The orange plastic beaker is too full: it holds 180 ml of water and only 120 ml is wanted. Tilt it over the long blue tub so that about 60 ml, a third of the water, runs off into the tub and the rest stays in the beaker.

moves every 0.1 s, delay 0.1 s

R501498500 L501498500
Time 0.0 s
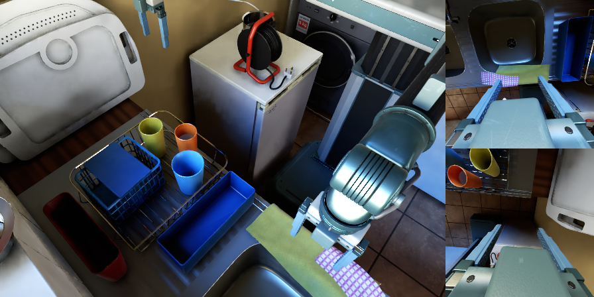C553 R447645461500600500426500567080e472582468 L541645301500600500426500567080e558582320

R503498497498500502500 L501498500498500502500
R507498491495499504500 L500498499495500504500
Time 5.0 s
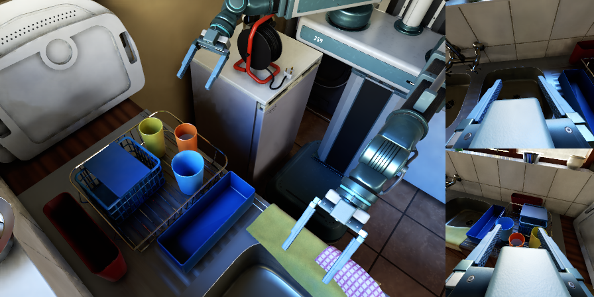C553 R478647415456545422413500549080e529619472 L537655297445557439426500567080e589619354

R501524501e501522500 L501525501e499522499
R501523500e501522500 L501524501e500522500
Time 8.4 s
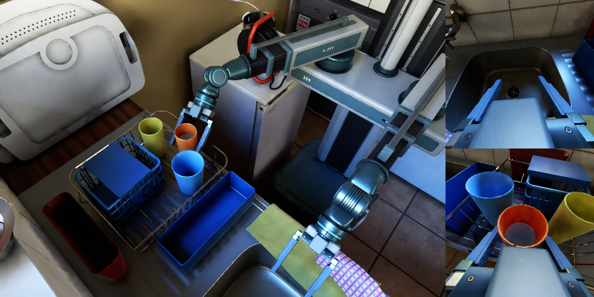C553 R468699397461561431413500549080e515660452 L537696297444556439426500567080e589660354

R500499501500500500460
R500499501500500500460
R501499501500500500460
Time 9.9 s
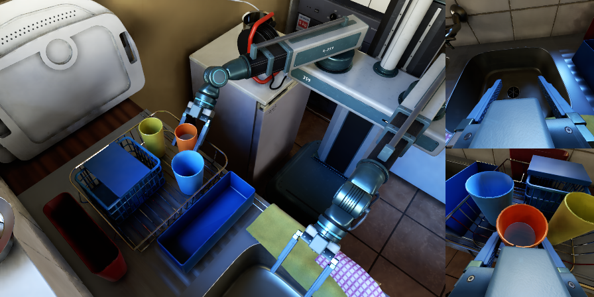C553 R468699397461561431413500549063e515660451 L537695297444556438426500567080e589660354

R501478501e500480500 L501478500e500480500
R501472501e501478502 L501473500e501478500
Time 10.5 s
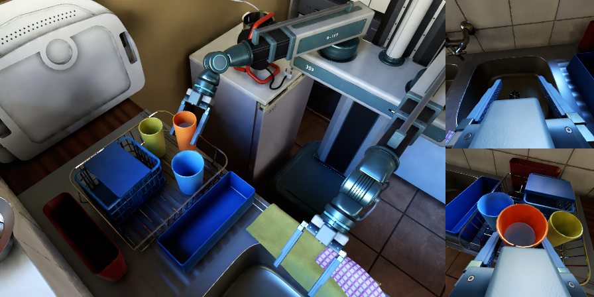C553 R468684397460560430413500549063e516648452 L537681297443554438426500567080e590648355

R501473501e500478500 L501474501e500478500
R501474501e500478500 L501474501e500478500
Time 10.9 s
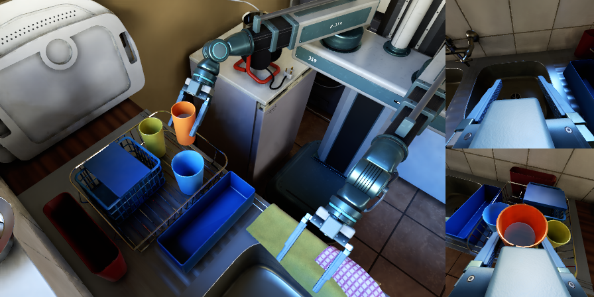C553 R468674397460560430413500549063e516638452 L537671297444554438426500567080e590638355

R501473501e500478500 L501473500e500478500
R501475501e500478499 L501476501e499478499
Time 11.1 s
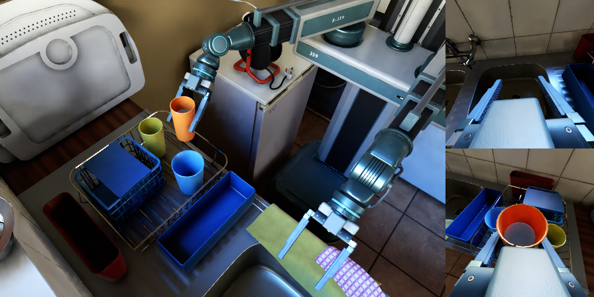C553 R468669397460560430413500549063e516633452 L537666297444554438426500567080e590633355

R501481501e499480498 L501481501e498480498
R501489500501500499500e499488498 L501489501e499488498
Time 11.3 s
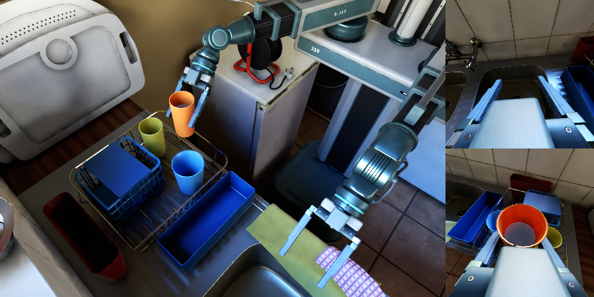C553 R468665397460560431413500549063e516628452 L537662297444555438426500567080e589628354

hold
hold
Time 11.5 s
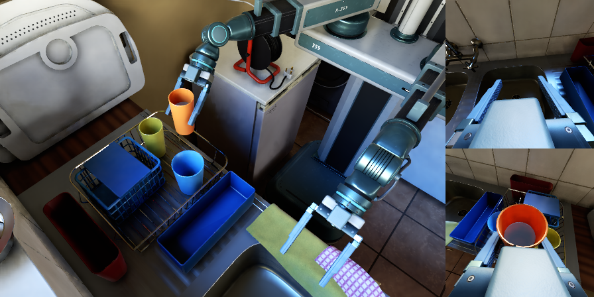C553 R468663397461561431413500549063e515625451 L537660297444556439426500567080e589625354

hold
hold
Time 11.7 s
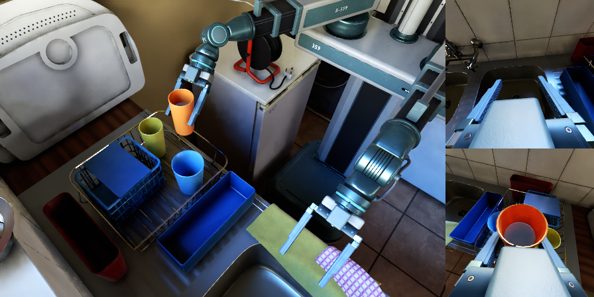C553 R468664396461561431413500549063e515625451 L537660297444556439426500567080e589625354

R504498496500501500500
R506498490500502500500
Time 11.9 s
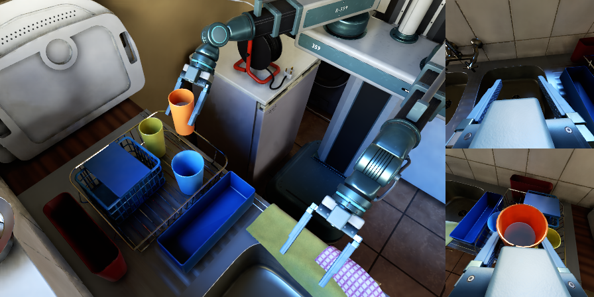C553 R468664396461561431413500550063e515625451 L537660297444556439426500567080e589625354

R511498479500503500500
R515498468500504500500
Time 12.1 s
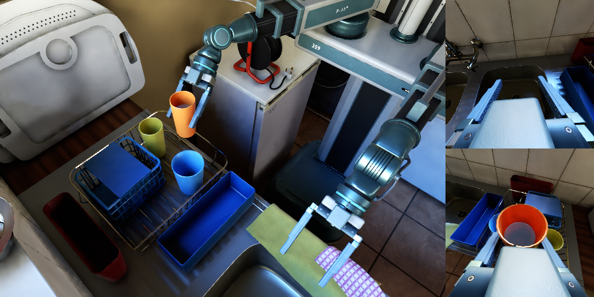C553 R469664393459561432414500551063e516625449 L537660297444556439426500567080e589625354

R519498459500505500500
R521498455500505500500
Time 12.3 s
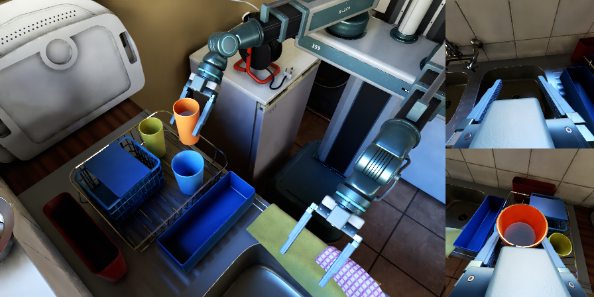C553 R473664386457561433416500554063e520625444 L537660297444556439426500567080e589625354

R522497454500506500500
R523497453500506500500
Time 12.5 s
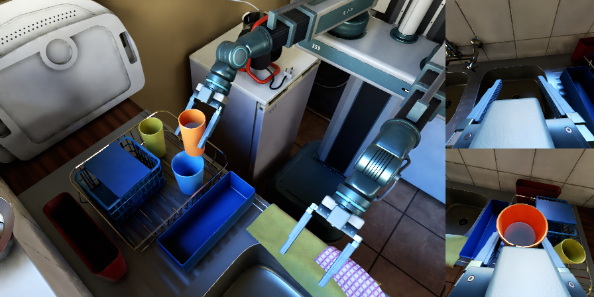C553 R477664376454561435418500558063e524625435 L537660297444556439426500567080e589625354

R523497453500506500500
R522498454500506500500
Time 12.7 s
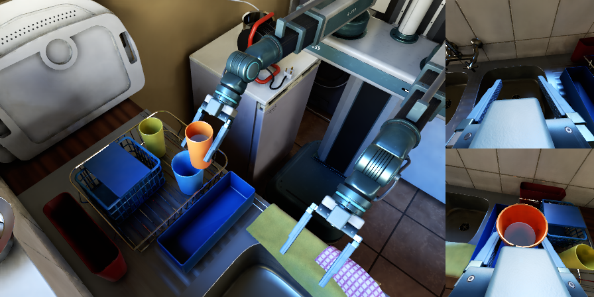C553 R482664365451561438421500561063e529625425 L537660297444556439426500567080e589625354

R520498458499505500500
R517498464499504500500
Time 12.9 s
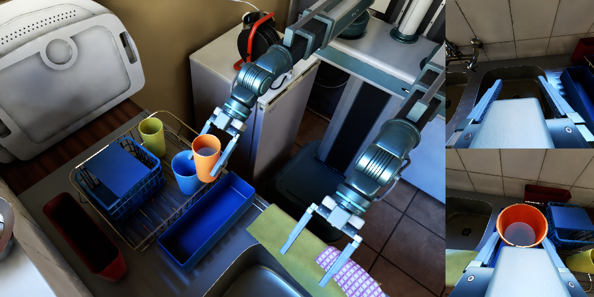C553 R486664355448561440424499565063e534625415 L537660297444556439426500567080e589625354

R512498475499503500500
R508498485500502500500
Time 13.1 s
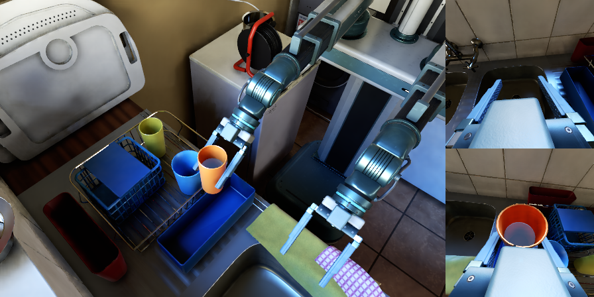C553 R490664348447561441426500567063e537625407 L537660297444556439426500567080e589625354

R504498494 L500498501
hold
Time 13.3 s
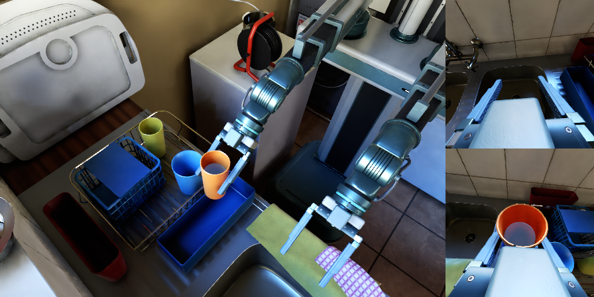C553 R491664345446561442427500568063e539625403 L537660297444556439426500567080e589625354

hold
hold
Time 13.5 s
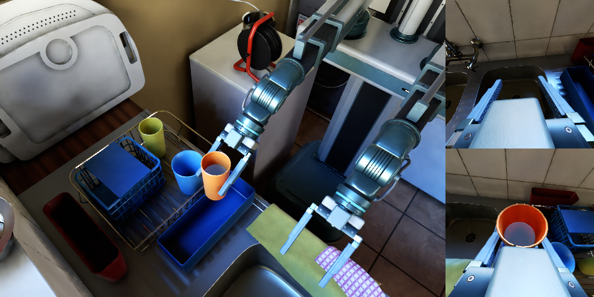C553 R491664345446561442427500568063e539625403 L537660297444556439426500567080e589625354

hold
hold
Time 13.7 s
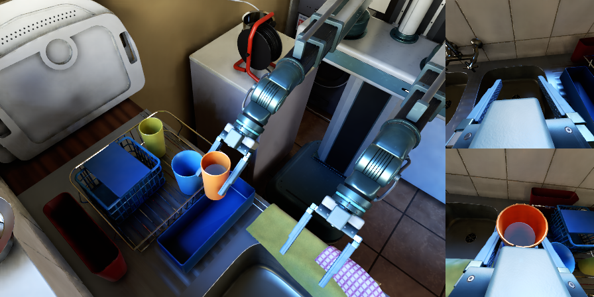C553 R491664345446561442427500568063e539625403 L537660297444556439426500567080e589625354

hold
R500498502
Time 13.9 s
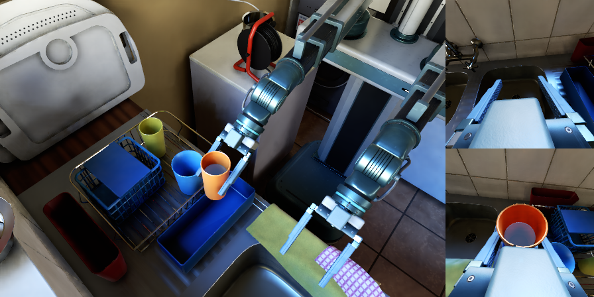C553 R491664345446561442427500568063e539625403 L537660297444556439426500567080e589625354

hold
hold
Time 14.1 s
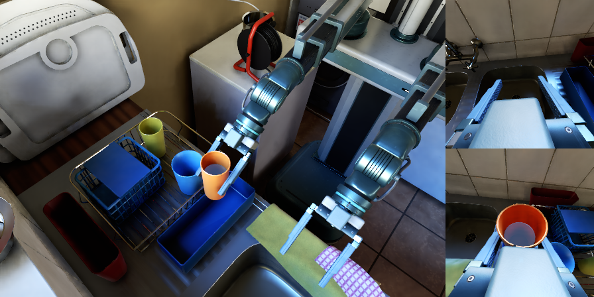C553 R491664345446561442427500568063e539625403 L537660297444556439426500567080e589625354

hold
R501505501503500497500
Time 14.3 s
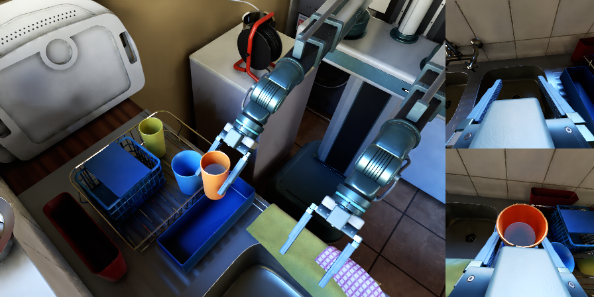C553 R491664346446561442427500568063e539625403 L537660297444556439426500567080e589625354

R501513502506500494500
R501520504510500491500
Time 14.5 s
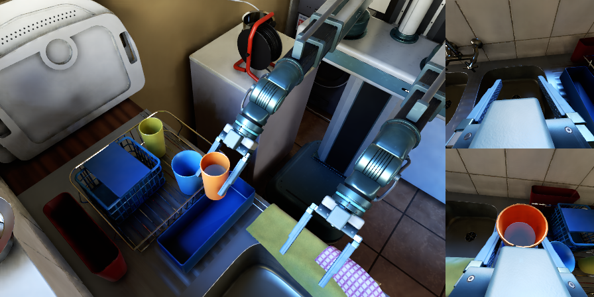C553 R491665346448564444427500568063e538625402 L537660297444556439426500567080e589625354

R502525505513501488500
R502526505514501487500
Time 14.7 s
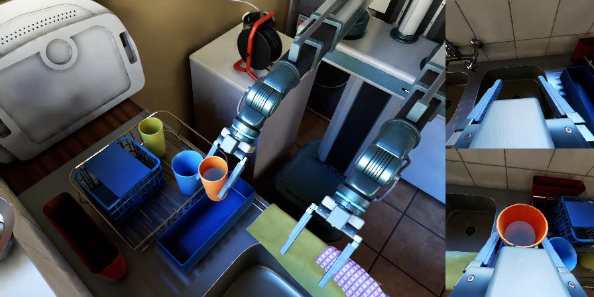C553 R491670346453572449427500568063e536625400 L537660297444556439426500567080e589625354

R502524505515500486500
R503522505515500486500
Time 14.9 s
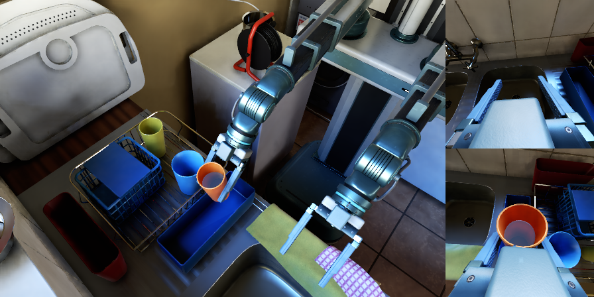C553 R491676347460581457427500568063e532625396 L537660297444556439426500567080e589625354

R503519505514500486500
R503515505514500486500
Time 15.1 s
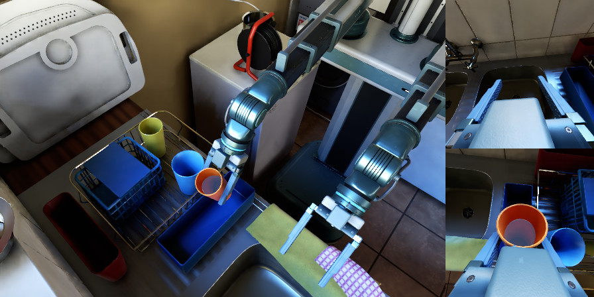C553 R492681348469589467427500568063e527625391 L537660297444556439426500567080e589625354

R504513505515500487500
R504510505515500487500
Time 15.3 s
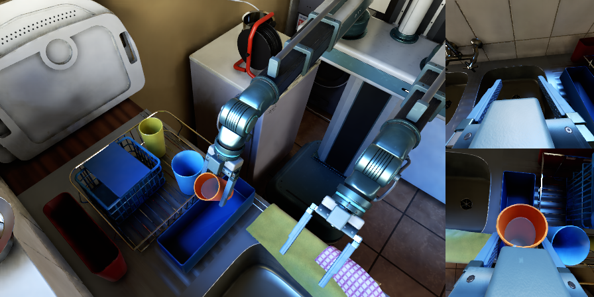C553 R492685349478595476427500568063e522625386 L537660297444556439426500567080e589625354

R504506504514500486500
R504503505514500486500
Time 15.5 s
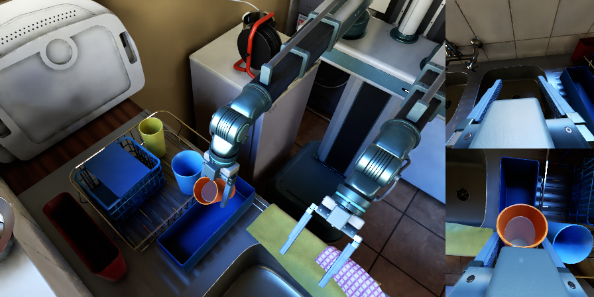C553 R493687350487598487427500568063e517625380 L537660297444556439426500567080e589625354

R504500505514500487500
R504497504513500488500
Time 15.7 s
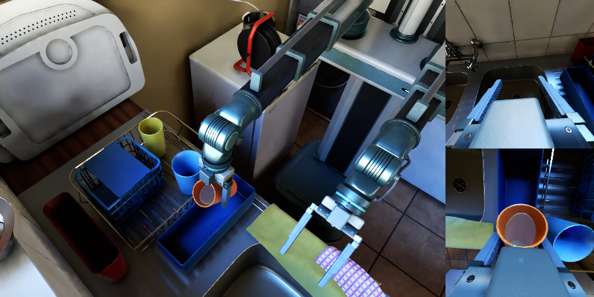C553 R494688351497600497427500568063e512625375 L537660297444556439426500567080e589625354

R503495503512500489500
R503494503510500491500
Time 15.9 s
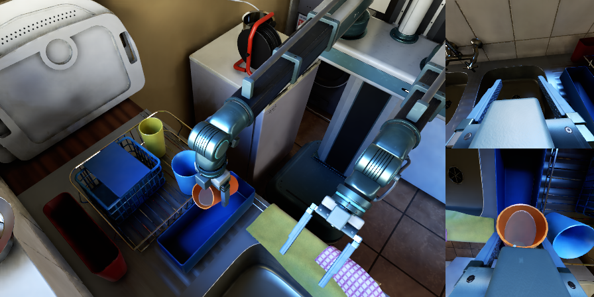C553 R494688351506600506427500568063e507625369 L537660297444556439426500567080e589625354

R502494502507500494500
R502495502504500496500
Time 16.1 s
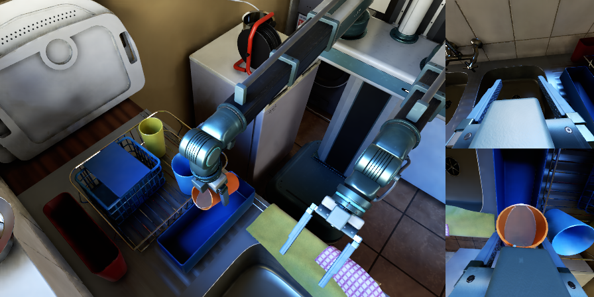C553 R495687352512598513427500568063e503625365 L537660297444556439426500567080e589625354

R501496502502500498500
R501496502502500498500
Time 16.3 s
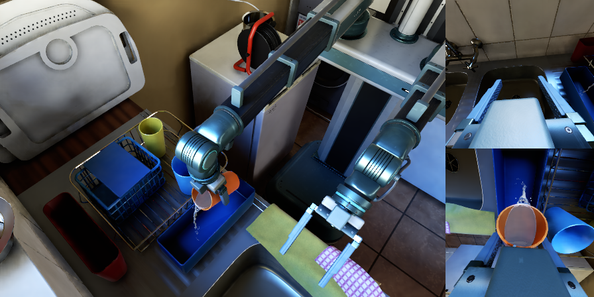C553 R495687352515598516427500568063e501625363 L537660297444556439426500567080e589625354

hold
R501496501502500499500
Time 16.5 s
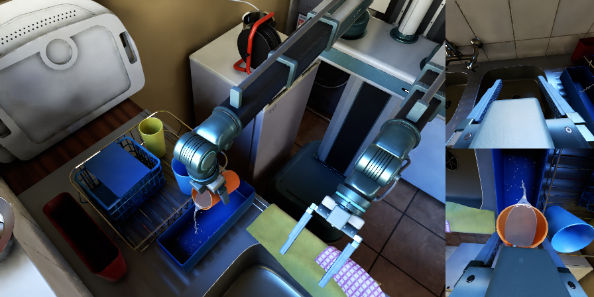C553 R495686352516597517427500568063e501625362 L537660297444556439426500567080e589625354

R501496501502500499500
R501496501502500498500
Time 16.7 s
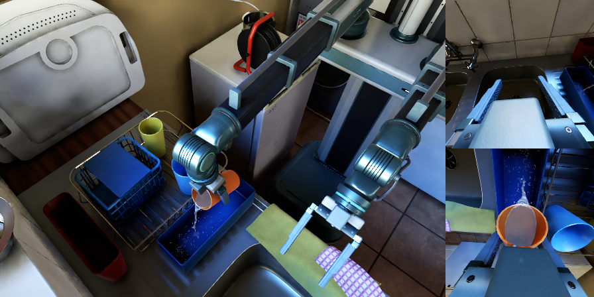C553 R495686352517597519427500568063e500625361 L537660297444556439426500567080e589625354

R501496501
R501496501501500499500
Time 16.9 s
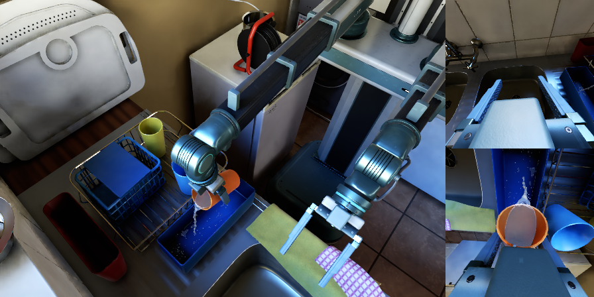C553 R495686352518596520427500568063e499625361 L537660297444556439426500567080e589625354

R501496501501500499500
R501496501502500498500
